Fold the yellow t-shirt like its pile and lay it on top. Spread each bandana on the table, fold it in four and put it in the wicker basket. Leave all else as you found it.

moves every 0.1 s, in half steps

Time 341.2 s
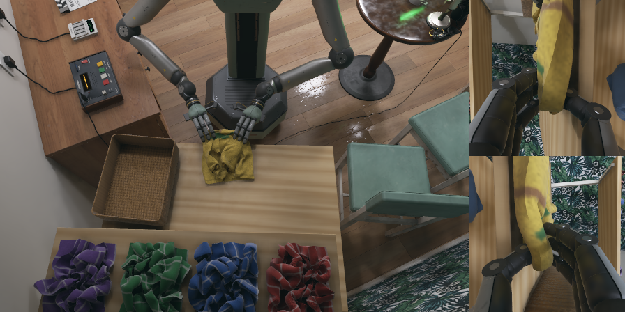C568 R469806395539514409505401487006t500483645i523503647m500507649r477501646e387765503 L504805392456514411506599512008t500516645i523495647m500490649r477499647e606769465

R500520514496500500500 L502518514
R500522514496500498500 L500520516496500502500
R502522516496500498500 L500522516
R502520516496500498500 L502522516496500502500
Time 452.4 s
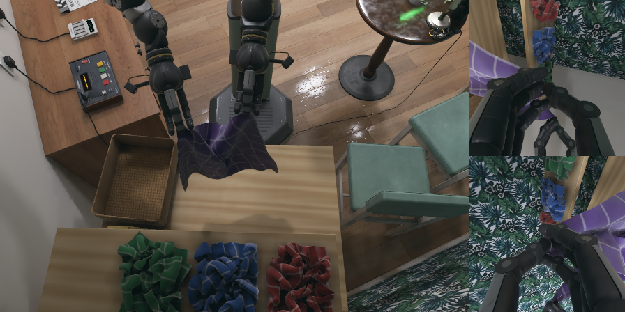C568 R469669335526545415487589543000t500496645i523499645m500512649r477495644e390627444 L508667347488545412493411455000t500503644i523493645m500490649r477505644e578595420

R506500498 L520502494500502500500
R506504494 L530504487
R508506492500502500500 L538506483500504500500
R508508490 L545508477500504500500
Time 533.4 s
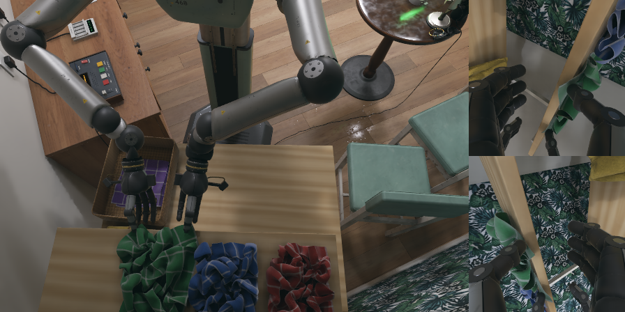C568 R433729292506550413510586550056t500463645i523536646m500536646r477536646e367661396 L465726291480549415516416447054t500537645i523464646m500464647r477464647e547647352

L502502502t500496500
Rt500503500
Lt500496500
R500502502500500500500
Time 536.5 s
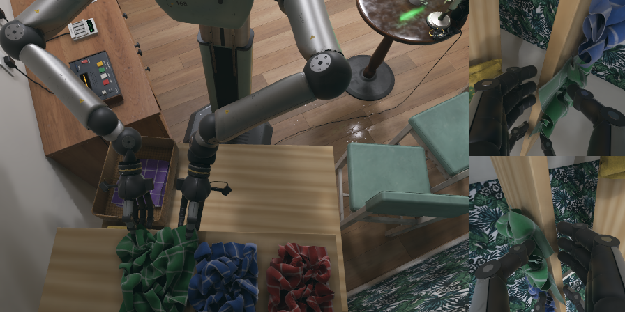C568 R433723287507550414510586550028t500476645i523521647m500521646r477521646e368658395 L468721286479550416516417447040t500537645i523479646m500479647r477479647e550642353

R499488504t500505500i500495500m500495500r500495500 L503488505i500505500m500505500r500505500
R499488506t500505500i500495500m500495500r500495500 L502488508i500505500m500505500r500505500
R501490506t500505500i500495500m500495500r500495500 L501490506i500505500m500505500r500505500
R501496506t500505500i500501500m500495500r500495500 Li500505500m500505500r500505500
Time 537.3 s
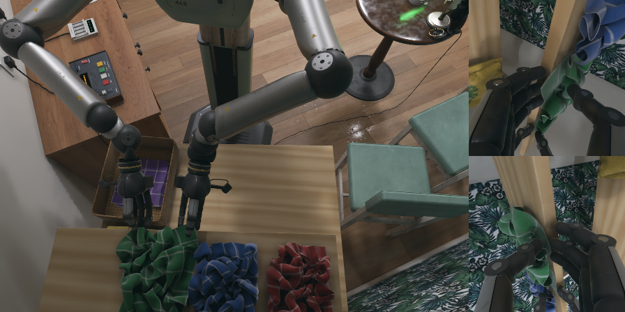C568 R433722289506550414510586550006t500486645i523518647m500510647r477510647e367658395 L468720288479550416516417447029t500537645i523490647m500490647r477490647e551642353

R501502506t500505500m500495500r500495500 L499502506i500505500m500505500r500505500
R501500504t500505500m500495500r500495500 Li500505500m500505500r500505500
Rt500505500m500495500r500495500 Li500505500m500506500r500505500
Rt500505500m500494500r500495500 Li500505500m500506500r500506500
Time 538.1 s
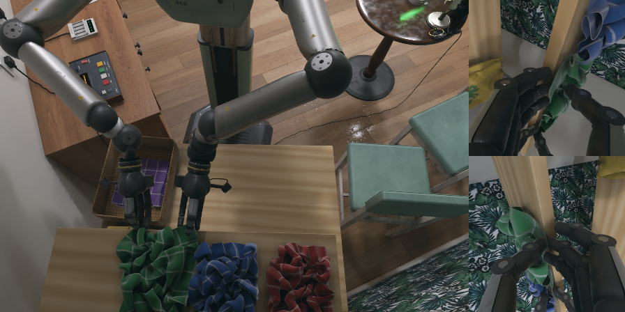C568 R433722289506550414510586550000t500491646i523518646m500507648r477500647e367658395 L468720288479550416516417447016t500532645i523497646m500499646r477498646e550642353

Rt500514493i500492498m500489495r500495497 Lt500495499i500503499m500502499r500502499
Rm500489496 Lt500497499i500504499m500502500r500502500
Lt500498500m500502500r500502500
Lt500498500m500502500r500502500
Lt500498500i500504499m500502500r500502500
Lt500498500i500504499r500502500
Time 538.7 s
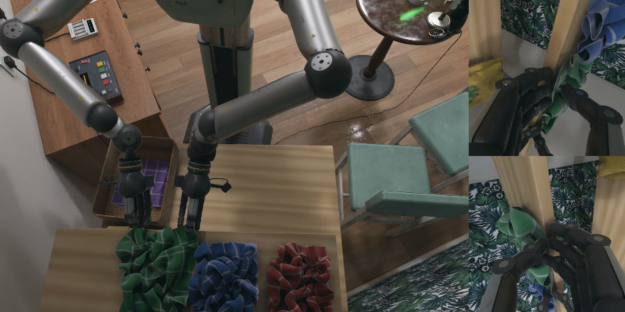C568 R433722289506550413510586550000t500493645i523511645m500508648r477496644e367658395 L468720288480550416516417447009t500528644i523498646m500501645r477501645e550642353

Lt500498500i500505499
Lt500498500
Lt500498500
Lt500498500
hold
hold
Lt500499500
hold
hold
Lt500499500
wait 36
L502498502
L503498504
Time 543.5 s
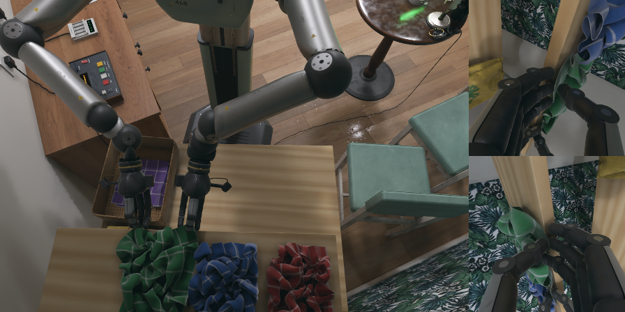C568 R433722289506550414510586550000t500494645i523511645m500508648r477496644e367658395 L468720289480550416516417447003t500523644i523500647m500502645r477503645e550642353

hold
L500498502i500502499
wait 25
Lt500497502
hold
hold
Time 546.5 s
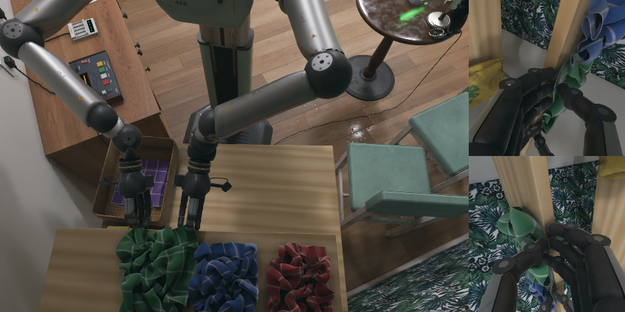C568 R433722289506550414510586550000t500494645i523511645m500508648r477496644e367658395 L468720289480550416516417447002t500522645i523502646m500502645r477503645e550642353

Lt500496501
Lt500495501
Lt500495500
Lt500494500
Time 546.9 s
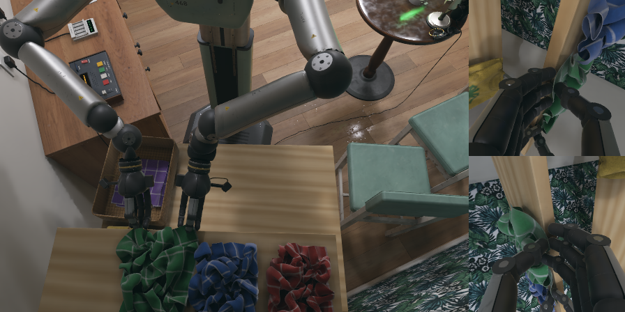C568 R433722289506550414510586550000t500494645i523511645m500508648r477496644e367658395 L468720289480550416516417447000t500518646i523502646m500501646r477503645e550642353

Lt500493499
Lt500492499
hold
hold
hold
Lt500495498
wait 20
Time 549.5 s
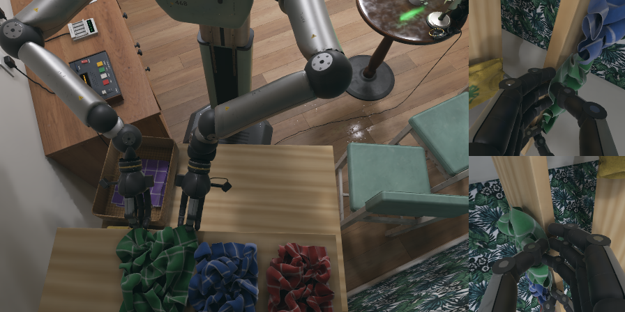C568 R433722289506550414510586550000t500494645i523511645m500508648r477496644e367658395 L468720289480550416516417447000t500514646i523502646m500499647r477503645e550642353

R501492504 L500492502
R499486506 L499484504
R500478510 L500478508
R499472515 L498472511
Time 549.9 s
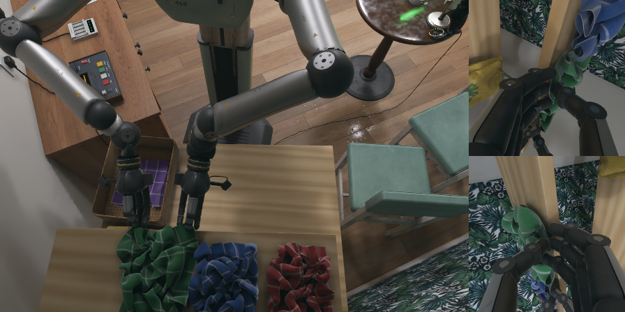C568 R433719290507550413510586550000t500494645i523511645m500508649r477496644e366657396 L468717289480550416516417447000t500514646i523503646m500499647r477503645e551641353

R497464515 L496464513
R497458515 L496460513
R494450511 L496454513
R492446510e493472507 L496448511e495476503
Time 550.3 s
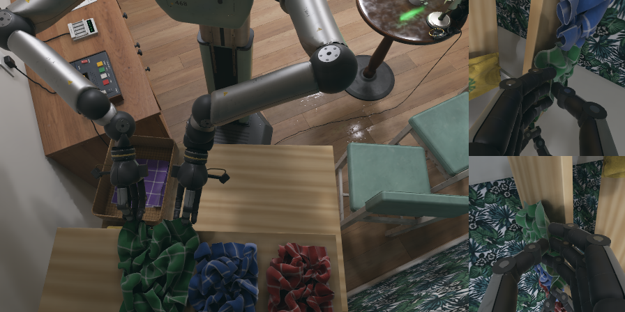C568 R432709293506550413511586550000t500494645i523511645m500508649r477496644e364653398 L467708292479550416516417447000t500514646i523503646m500499647r477503645e552638354

R490444510e493468507 L494442509e491470504
R488440511 L494440509
R486438511 L494440509
R486438511 L496440509
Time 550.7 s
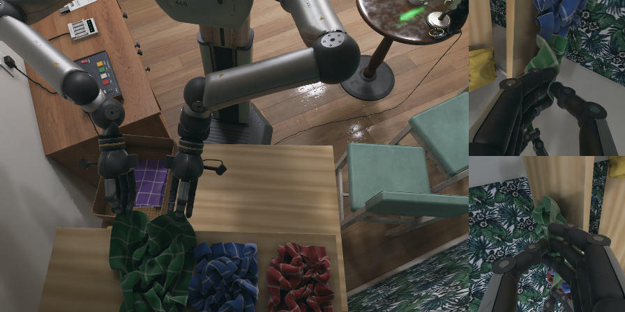C568 R429698294507550413511586550000t500494645i523511645m500508649r477496644e361646401 L466696293479550416516417447000t500514646i523503645m500499647r477503645e551632355

R486440511 L496440511
R486442511 L498442511
R486442513496500501500 L500442512496502499500
R485444515492498502500 L503444514489504498500e506470511
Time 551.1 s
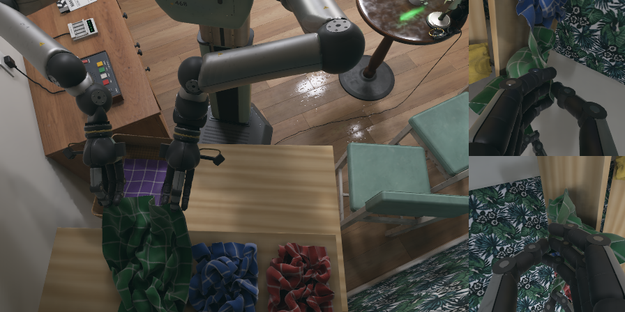C568 R425684297507548413510587548000t500494645i523511645m500508649r477496644e359641404 L465682295478548415515416448000t500514646i523503645m500499647r477503645e552626357

R485444517488498502500 L503444516487506498500
R486442519486498503500 L504444518487508496500
R486446521488498502500 L504446520485508497500
R486446521488498502500e481486528 L506446519485508497500
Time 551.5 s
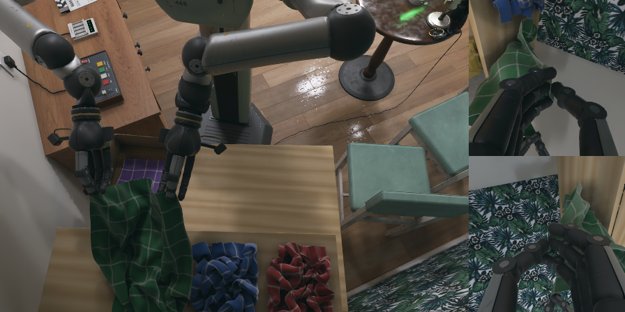C568 R422673300507541409508591541000t500495645i523511645m500508649r477496644e354639411 L465672298475541412511411456000t500514646i523503645m500499647r477503645e555620360

R486446523486498503500e482484530 L506446521485508497500
R485446526486498503500e481494528 L507446523485510497500
R485448526489498504500e482496530 L507446525485510497500
R485448527486498503500e482492532 L507446525485508497500
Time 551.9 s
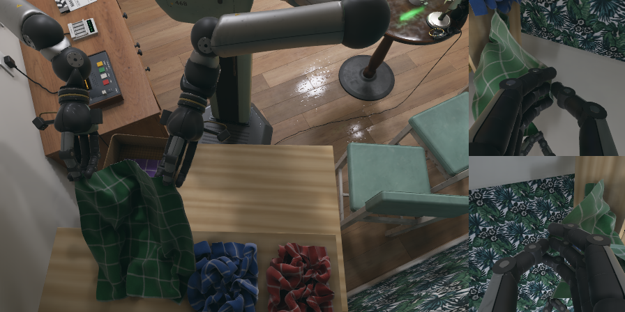C568 R418661304508532406505594533000t500495645i523511645m500508649r477496644e349636418 L466660302469531410505406466000t500514646i523503645m500499647r477503645e560615363

R486448529486498503500e480498535 L509448527487508496500
R484448530488498502500e480502535 L509448527487508498500
R484448530488498502500e482500534 L512448528485508499500
R484450532486498503500e481502538 L512448530485510497500
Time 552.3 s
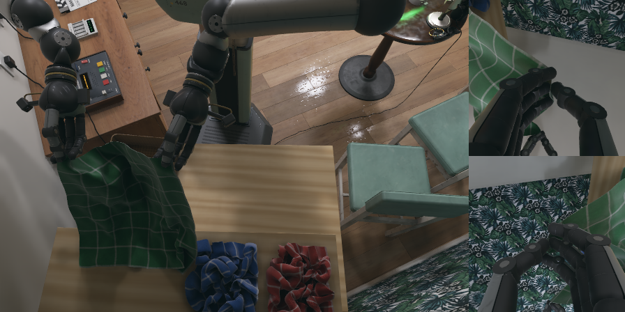C568 R414648311509522403503598522000t500495644i523511645m500509649r477496644e345635426 L469647309464521409501403477000t500514646i523503645m500498647r477503645e566611367

R484452534486498503500 L512450530485510497500
R486452533488498502500 L512452530487508496500
R487458529490498502500 L512458528487506498500
R487462527490498502500 L511462526489506498500
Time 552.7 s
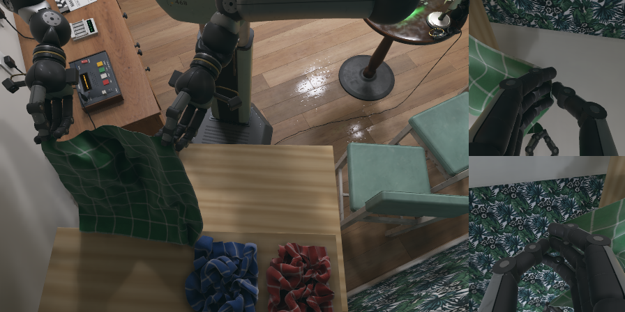C568 R411640317510514402501599514000t500495644i523511645m500509649r477496644e341636435 L471638314459514410498401486000t500514646i523503645m500498647r477503645e573610371

R488470523492498502500 L511468522491506498500
R492476520492498502500 L508474519494504499500
R495480515494498501500 L507480515494504499500
R496484511 L506484511
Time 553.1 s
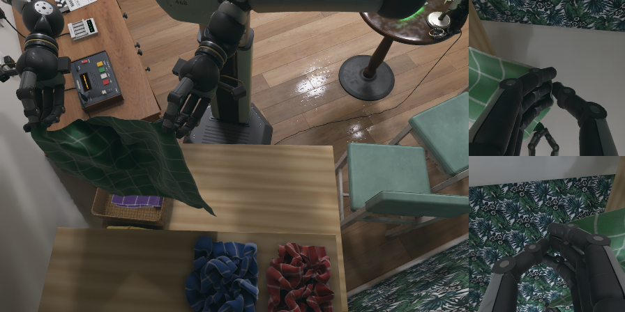C568 R408634321511509401499600509000t500495644i523511645m500509649r477496644e340637440 L472632318456509411496400492000t500513646i523503645m500498647r477503645e578610374

R502490508498500500500 L505492507498502500500
hold
hold
hold
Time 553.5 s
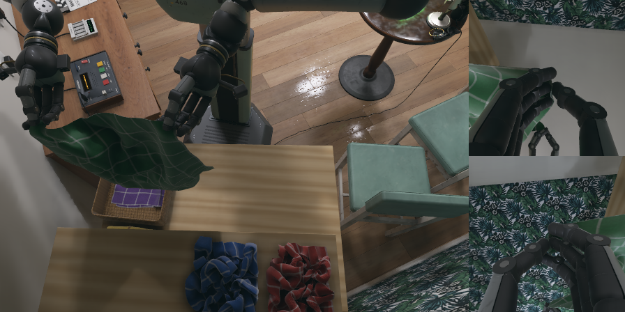C568 R408633321511508401499600508000t500495644i523511645m500509649r477496644e339637441 L473631318455508411496400492000t500513646i523503645m500498647r477503645e579610375

hold
L501498504
L501498506
hold
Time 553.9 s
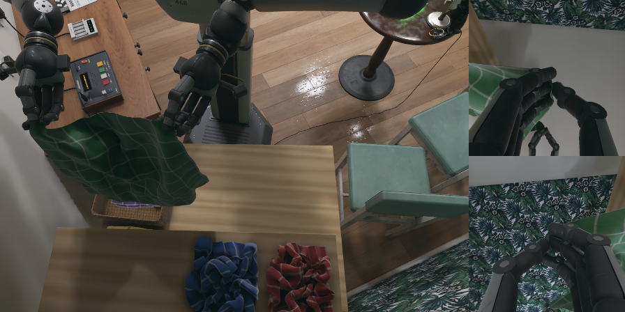C568 R408633322511508401499600508000t500495644i523511645m500509649r477496644e339637441 L473631318455509411496400492000t500513646i523503645m500498647r477503645e579610375

hold
hold
hold
hold
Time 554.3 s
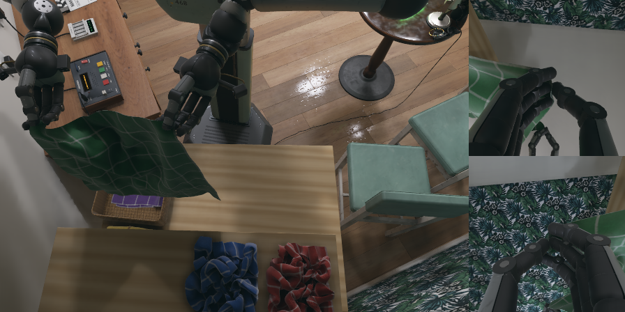C568 R408633321511508401499600508000t500495644i523511645m500509649r477496644e339637441 L473631318455508411496400492000t500513646i523503645m500498647r477503645e579610375

hold
hold
hold
B500501501
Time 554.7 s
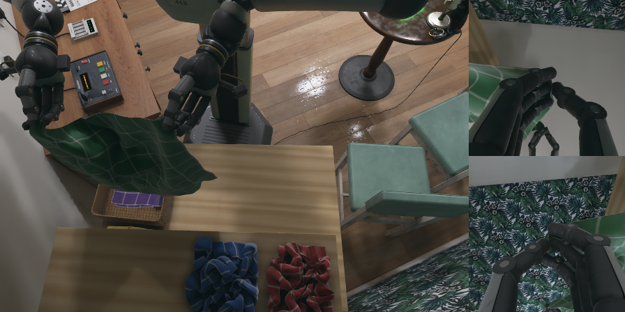C568 R408633322511508401499600508000t500495644i523511645m500509649r477496644e339637441 L473631318455508411496400492000t500513646i523503645m500498647r477503645e579610375

B499509507
B498523517
B497538528
R526494499 B495549536
